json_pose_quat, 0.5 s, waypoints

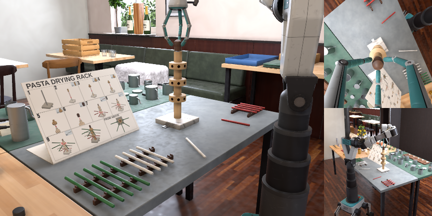R 469 -238 370, 0 0 -100, -3 100 0, 41, tips 0 -27 199, 22 13 200, -24 14 199. Base. Camera 172 1029 470, 27 -92 -29, -96 -28 -1
{"arm": {"position": [0.469, -0.238, 0.370], "rotation": [0.000, 0.016, -1.000, -0.001], "gripper": 0.041, "thumb": [0.000, -0.027, 0.199], "index": [0.022, 0.013, 0.200], "middle": [-0.024, 0.014, 0.199]}, "base": [0.000, 0.000, 0.000]}

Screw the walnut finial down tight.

{"arm": {"position": [0.468, -0.238, 0.370], "rotation": [-0.001, 0.603, -0.798, 0.000], "gripper": 0.044, "thumb": [0.000, -0.028, 0.199], "index": [0.025, 0.014, 0.200], "middle": [-0.023, 0.014, 0.199]}}
